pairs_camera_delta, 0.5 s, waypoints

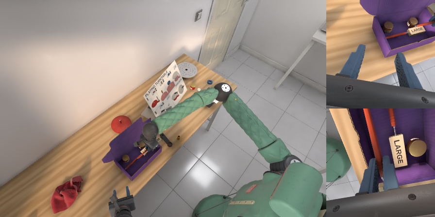R -93 250 1173, -12 63 77, -72 -59 38, 9. L -208 410 938, -25 -28 93, 96 -22 19, 51. Base. Camera 1249, 4 -56 -82

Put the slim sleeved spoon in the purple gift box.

R: position x=-43 y=+45 z=-12 rotation rx=+0.1 ry=-0.6 rz=-0.1 grip=-9 | L: position x=+1 y=+0 z=+0 rotation rx=+0.0 ry=+0.0 rz=-0.1 | base forward=+0 left=+0 turn_left=+0.0
